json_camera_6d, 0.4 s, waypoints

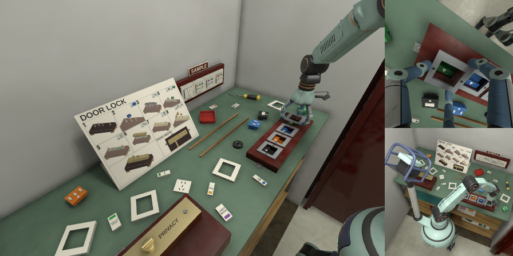R 495 -50 829, 6 80 59, -71 45 -54, 81, tips 0 -46 146, 44 24 147, -43 24 147. Base. Camera 547, -6 -80 -60
{"arm": {"position": [0.495, -0.050, 0.829], "rotation": [0.705, 0.388, -0.594, -0.707, 0.455, -0.542], "gripper": 0.081, "thumb": [0.000, -0.046, 0.146], "index": [0.044, 0.024, 0.147], "middle": [-0.043, 0.024, 0.147]}, "base": [0.000, 0.000, 0.000]}

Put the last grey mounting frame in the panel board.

{"arm": {"position": [0.499, -0.044, 0.834], "rotation": [0.704, 0.387, -0.596, -0.707, 0.460, -0.537], "gripper": 0.066, "thumb": [0.000, -0.043, 0.146], "index": [0.030, 0.021, 0.146], "middle": [-0.029, 0.021, 0.145]}, "base": [0.000, 0.000, 0.000]}
